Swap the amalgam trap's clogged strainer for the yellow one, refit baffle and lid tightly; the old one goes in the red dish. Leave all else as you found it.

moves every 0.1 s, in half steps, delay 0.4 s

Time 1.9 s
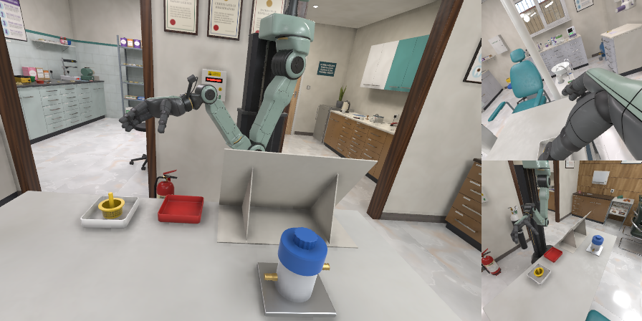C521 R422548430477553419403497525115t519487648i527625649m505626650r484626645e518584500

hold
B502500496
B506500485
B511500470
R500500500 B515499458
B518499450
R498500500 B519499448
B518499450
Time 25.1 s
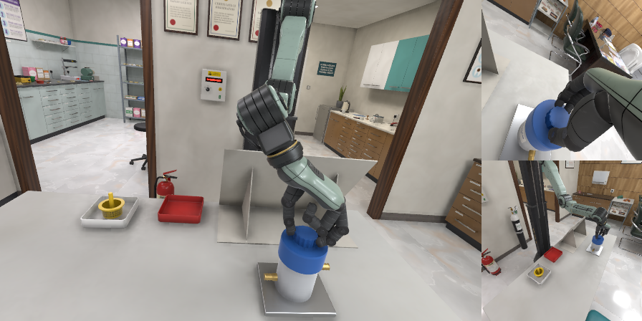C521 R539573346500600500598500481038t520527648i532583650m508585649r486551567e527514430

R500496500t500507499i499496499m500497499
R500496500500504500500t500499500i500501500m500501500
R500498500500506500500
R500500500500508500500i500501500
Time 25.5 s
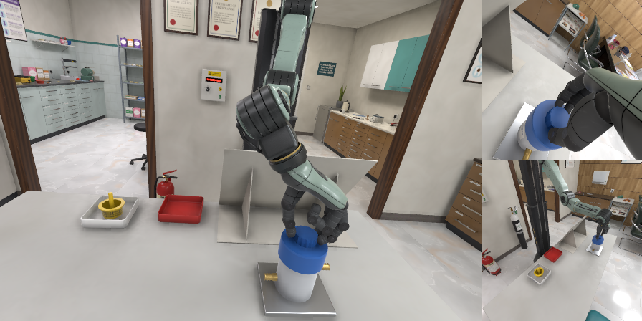C521 R539573346500600500600500496038t520527648i532583650m508585650r486551567e527509426

R500502502500516500500t501500500i500501500m500501500
R500502502500536500500t501498500i500503500m500503500
R500502502500556500500t501494500i500507500m500507500r500499504
R500500502500568500500t500494500i499507500m500505500r500499506
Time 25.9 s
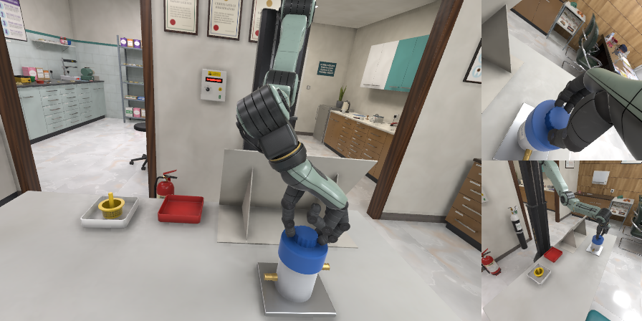C521 R539573346500600500600500493042t519524649i532585650m508586650r486551567e527509426

R500500502500574500500t499497500i499504500r500499506
R500502502498576500500t499500500r500499507
R500502500498572500500i500499500r500499506
R502502500498568500500t500501500r500499505
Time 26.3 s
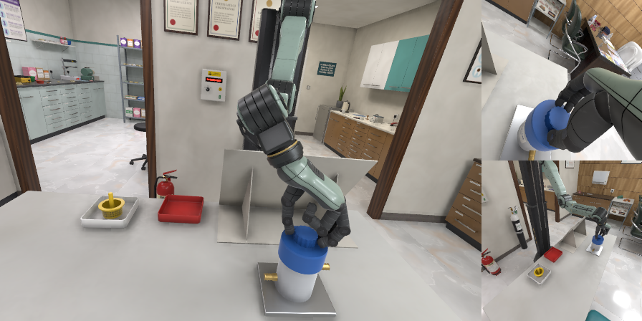C521 R539573346500600500594500467048t520522649i532589650m508590650r486551568e528517434

R500502500498568500500t500501500
R500502502500566500500
R500500500500562502500
R502500500500560502500
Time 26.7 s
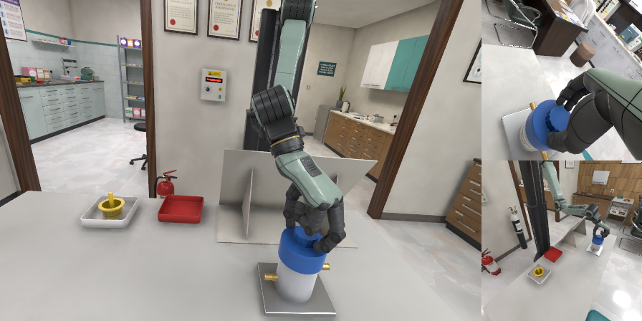C521 R539573346500600500562500421054t519519649i531593650m508592650r486549577e533529450

R502502500500562502500
R500502500500562502500
R500502500500560502500
R502502500500562502500
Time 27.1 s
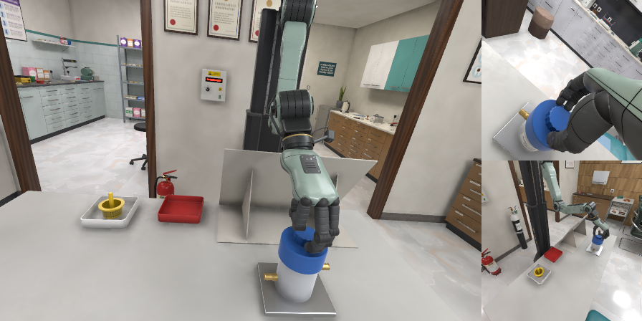C521 R539573346500600500516500401053t519520649i531592650m508592650r486548579e539534458

R502502500500564502500
R500502500500566502500
R500500500500568502500
R500500500502570502500
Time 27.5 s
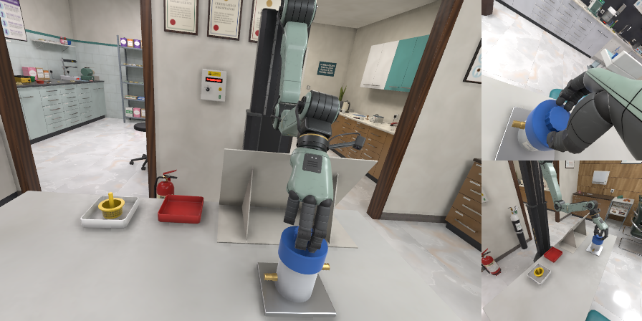C521 R539573346501600500469500405053t519520649i531592650m508592650r486548579e544535460

R500500500502574502500
R502500500502574502500
R502500500502572502500
R500500500504562501500
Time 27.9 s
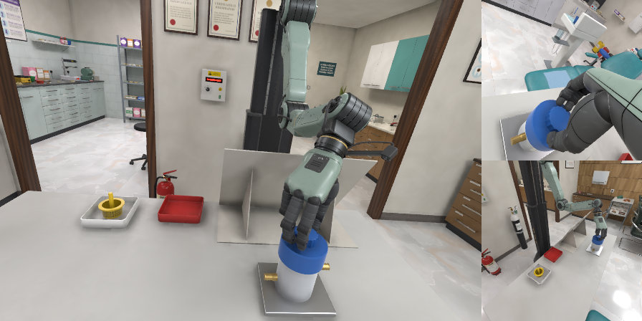C521 R539573346501600499426500433053t519520649i531592650m508592650r486548579e549532454

R498498500504532501500
hold
hold
R500500502500500500500
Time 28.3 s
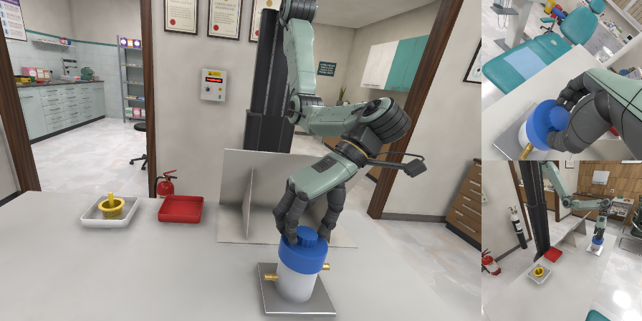C521 R539573346500600499401500483053t519520649i531592650m508592650r486548579e554523441

hold
Rt500503500i500497500m500497500
Rt500505500i500495500m500495500
R500500500500498500500i500495500m500495500
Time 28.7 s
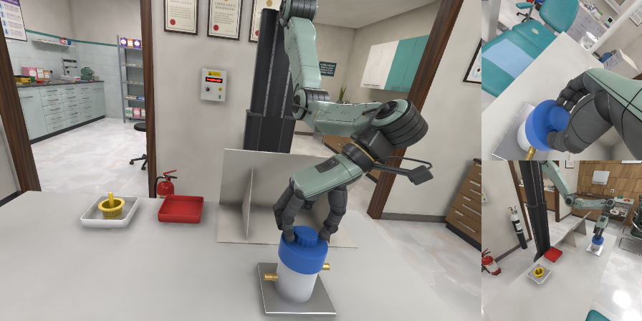C521 R539573346500600500400500497053t519520649i531592650m508592650r486548579e555519436

R500500500t500504500i500495500m500495500
R500500500500498500500t500504500i500495500m500495500
R502500500500496500500t500499500i500498500m501500500
R502502500500494500500t501509498i499495499m500496498r500500499
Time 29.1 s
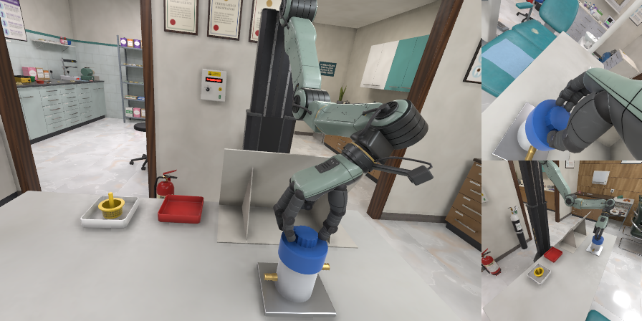C521 R539573346500600500400500497048t519522649i531589650m508590650r486548579e555519436

R502502500500492500500t501522495i498490497m500490496r500500497
R502500498500482500500t502533491i498484496m499484495r500500496
R502500498500456500500
R500500500500434500500i499483496m499484495r500500497
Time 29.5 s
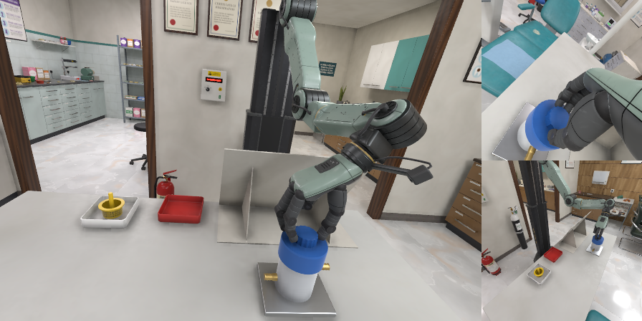C521 R539573346500600500400500495043t520524649i531585650m508586650r486548579e555520436

R500500500500426498500t504531491r500500497
R500500500500426498500r500500497
R500500500498428500500i498484496m500484495r500501497
R500500500498430500500
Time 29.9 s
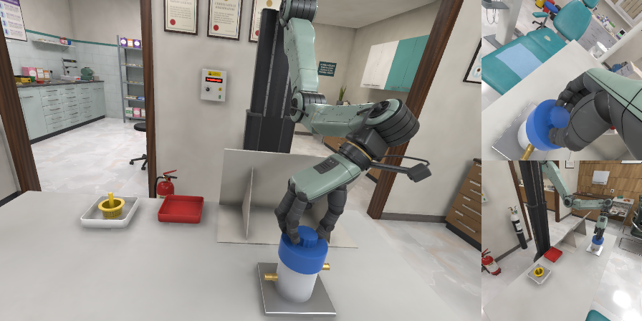C521 R539574346500600500403500477039t519527648i530585650m508585649r486549576e554523441

R502500500500434500500t503532490r500501497
R502500500500436498500
R500500500500436498500r500501497
R500500498498438500500
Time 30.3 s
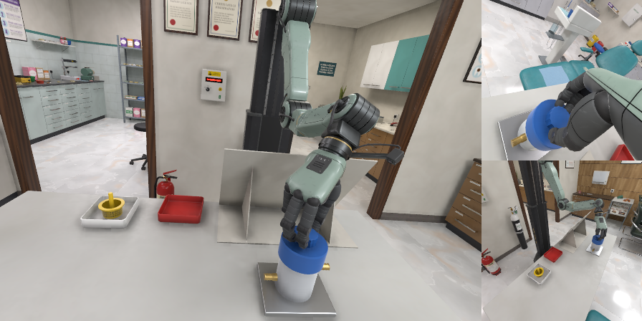C521 R539573346500600501430500428039t519527648i531584650m508585649r486549572e549532454

R502500498500438500500
R502500500500438498500
R500500498500438498500
R500498498500436500500
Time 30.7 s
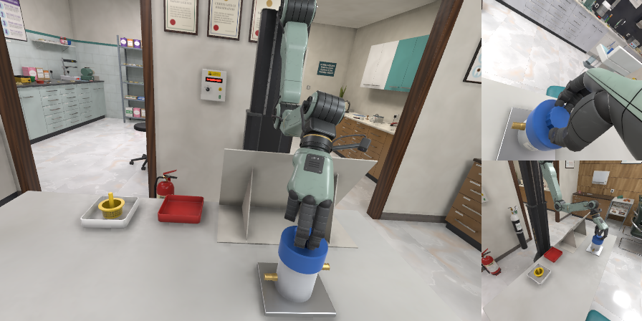C521 R539573346500600501474501403039t519527648i531584650m508585650r486550569e543534460

R502498498500434500500
R502498498502432500500
R502498500502430500500
R502496500502428498500
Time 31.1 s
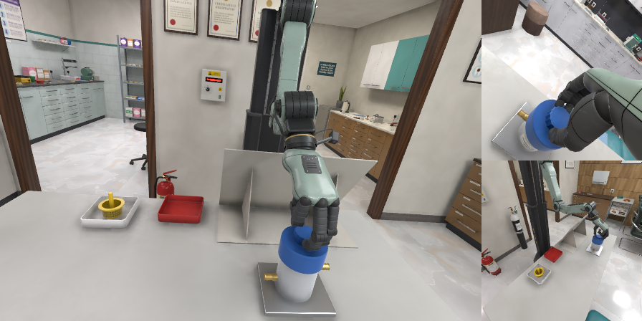C521 R539573346500600500522500402039t519526648i531584650m508585650r486551568e538533458

R502496498502426498500
R502496498500424500500
R502494500500428500500
R502494500502434500500
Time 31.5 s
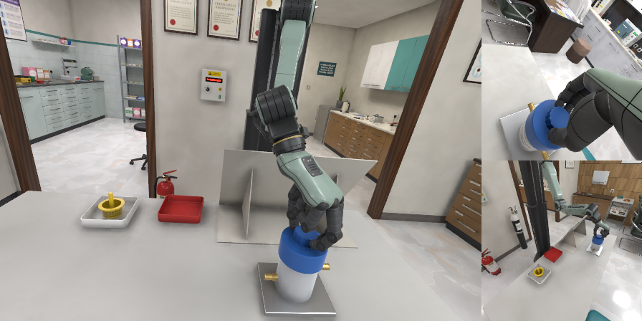C521 R539573346499600500568500426039t519526648i531583650m508584649r486551568e533528448

R502494500502452500500
R502494500502478500500
hold
hold
